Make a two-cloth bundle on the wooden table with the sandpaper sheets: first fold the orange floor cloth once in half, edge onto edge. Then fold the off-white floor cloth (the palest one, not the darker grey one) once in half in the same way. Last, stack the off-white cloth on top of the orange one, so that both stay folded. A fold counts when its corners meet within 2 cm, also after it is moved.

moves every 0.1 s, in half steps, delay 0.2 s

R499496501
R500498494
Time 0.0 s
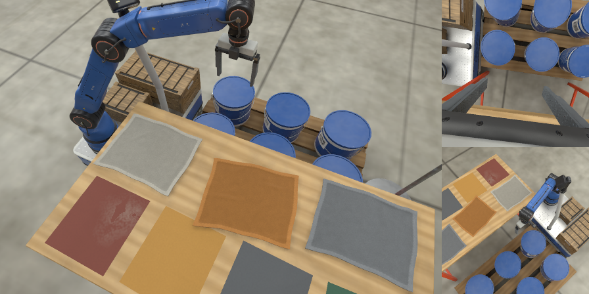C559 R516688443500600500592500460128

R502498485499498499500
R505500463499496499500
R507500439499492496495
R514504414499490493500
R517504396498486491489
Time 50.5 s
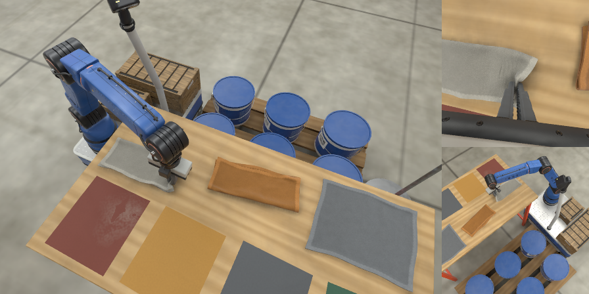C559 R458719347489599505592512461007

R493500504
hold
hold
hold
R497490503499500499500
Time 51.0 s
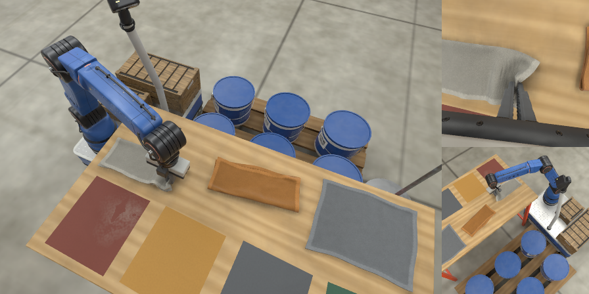C559 R457719348489599505592512461007

R498476504499500496500
R501450507498498491500
R507428510498496489500
R513406515495496483500
R519396518494496478500
R526390523491494475500
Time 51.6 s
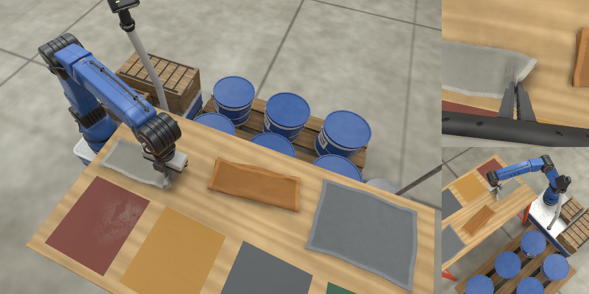C559 R458710349494600503593506463007

R534396523490494474500
R541400525491494473500
R546402524491494473500
R551408518491494473500
R557412516490494474500
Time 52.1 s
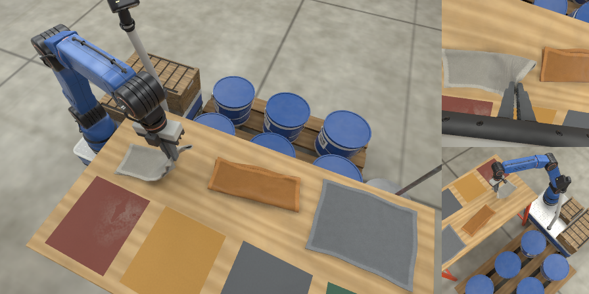C559 R465684354515599497593484467006

R559420509491494478500
R561430505493496480500
R555444499494498484500
R548454497496498487500
R540466496498498491500
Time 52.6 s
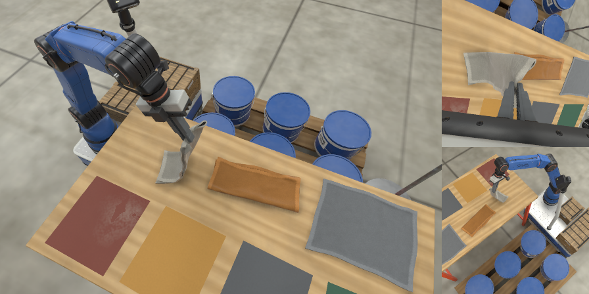C559 R480663356535593490589463474006

R530476494497498494500
R520482495497498494500
R511490498
R504492502
hold
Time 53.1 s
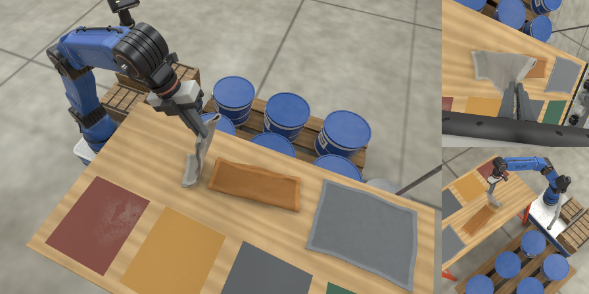C559 R490655354542590489587457476006

hold
hold
hold
R506492503
R511488503499500499500
R524484503
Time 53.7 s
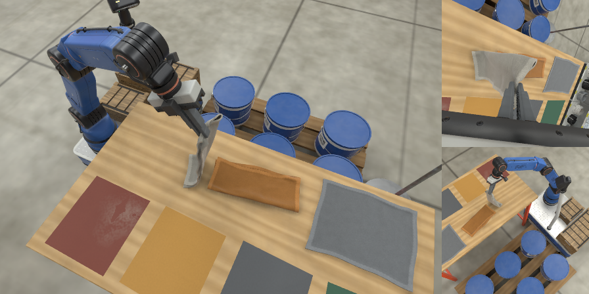C559 R491655354542590489587456476006

R532478503500500497500
R545482500499500496500
R550488495499500496500
R550500490499500496500
R548512484499500496500
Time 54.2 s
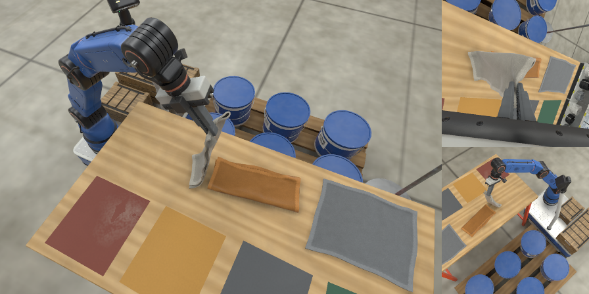C559 R498651354544589488586455476006

R546518485497500494500
R548528484497500494500
R548536484499500493500
R550546484499500493500
R555554483498500491500
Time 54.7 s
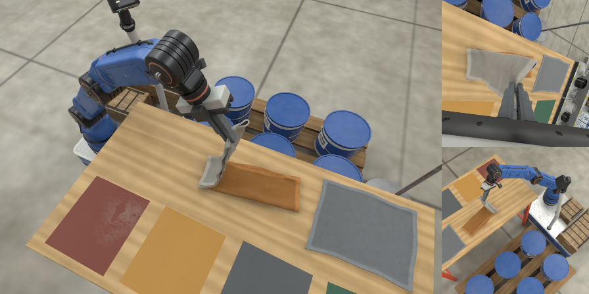C559 R511656350547587487584452477006

R559562482496500490500
R562566479496500490500
R565566479496500487500
R566568478496500487500
R563566478496500487500
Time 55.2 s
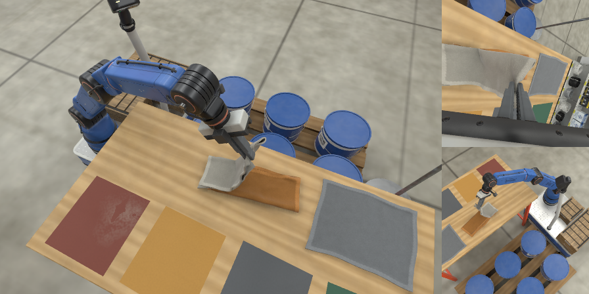C559 R526672345552584486581446478006

R563568478496500490500
R561570478496500490500
R558572480496500490500
R553570482498500491500
R546566485499500493500
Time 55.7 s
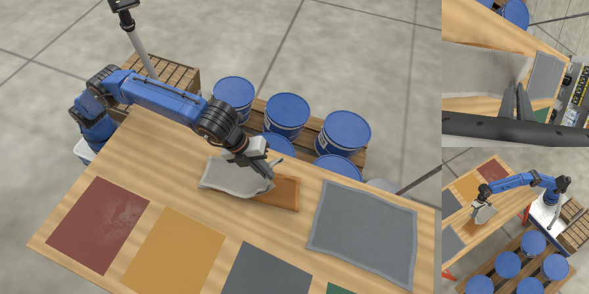C559 R543692338560579484576438479006

R537560491499500493500
R527544497497500494500
R521536497
R514522498
R507512499499500499500
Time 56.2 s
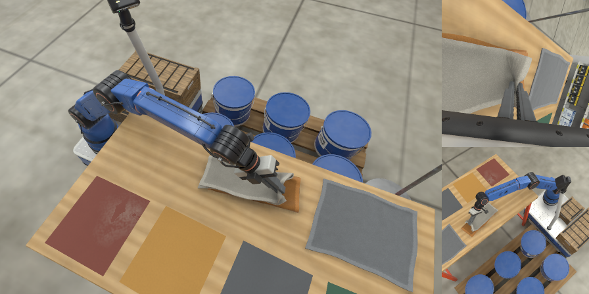C559 R554709334564575483572434480006

hold
hold
R500496503
hold
R500494503500500500530
R499488501
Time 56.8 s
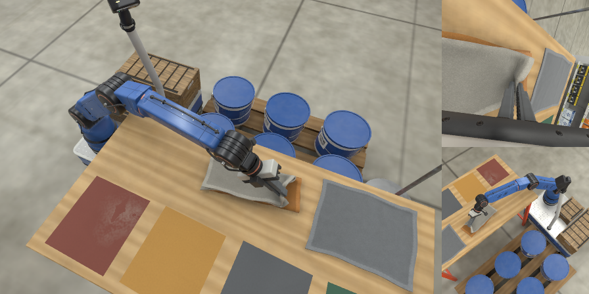C559 R556714333564574482572433481006

R499482501
R500482503
R500486503
hold
hold
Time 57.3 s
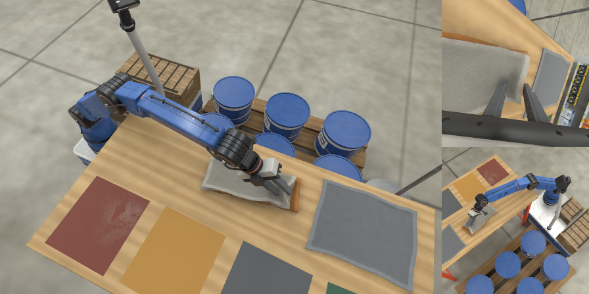C559 R556711334564575482572433480036

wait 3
R496486504
R491472508500500500503
R476454519
R459442532500500500509
R438434548501500504500
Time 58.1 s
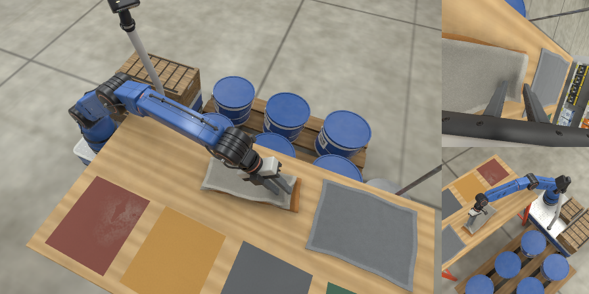C559 R556709334564575482572433480036

R425436560501500510507
R419440568501500513500
R413444571502502514504
R411452572503502519500
R410456573503500519504
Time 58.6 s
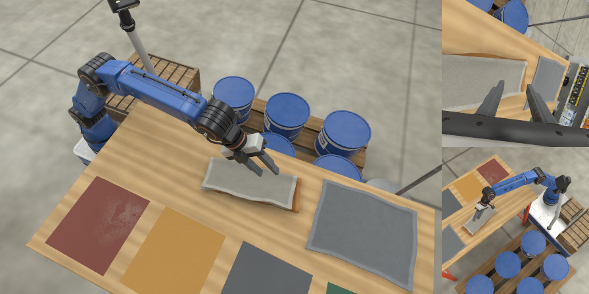C559 R540694346561578483575437480051

R411460575505500520500
R408460575505500520500
R410466576503500521500
R407468579503500521500
R407474579503502521500
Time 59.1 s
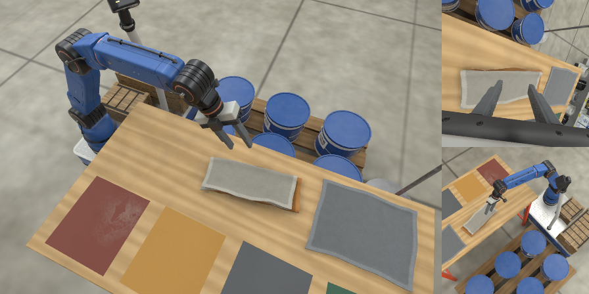C559 R517684365547587485584450478059

R407478579504502523500
R410484576504500523500
R417492572503500519500
R432506559502500514500
R448514547502500511500
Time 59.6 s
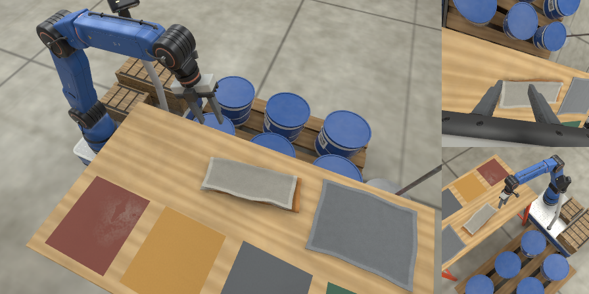C559 R493678385531594487591467476059

R470520527
R485516513
R497508506
hold
hold
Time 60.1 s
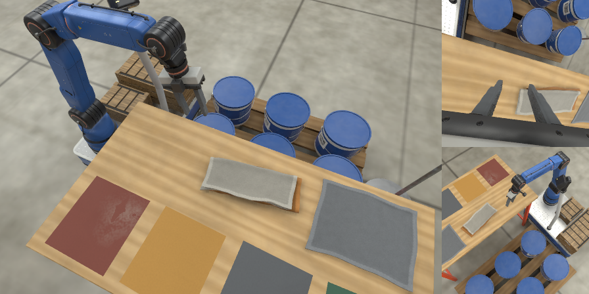C559 R481682395523596488593474475059

hold
hold
hold
hold
hold
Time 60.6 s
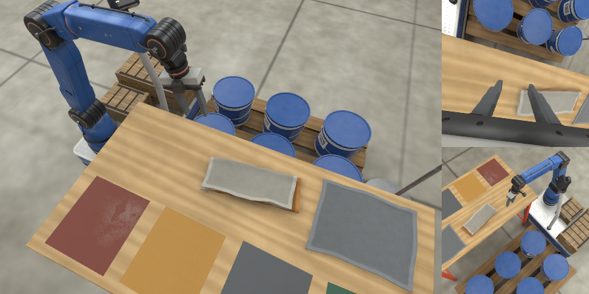C559 R481682395523597488593475475059

hold
hold
hold
hold
hold
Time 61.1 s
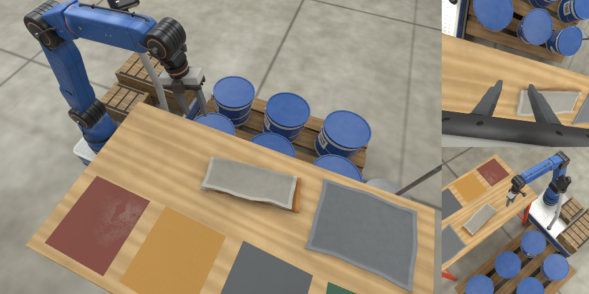C559 R481682395523597488593475475059

done
